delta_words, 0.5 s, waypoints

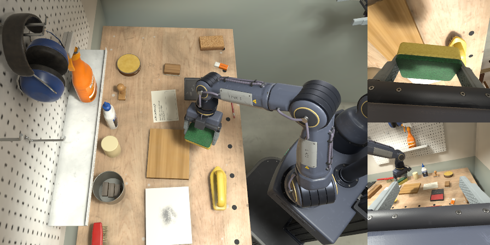R 582 780 771, -99 7 -15, -14 14 98, 110. L 103 1019 406, -5 94 -34, 91 -10 -39, 94. Camera 1188, 4 91 41, 100 -4 0

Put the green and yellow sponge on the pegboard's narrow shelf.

R right 0 tipaway 0 L left 79 up 96 near 15 tipaway 6 cw 24 tipright 1 close 24
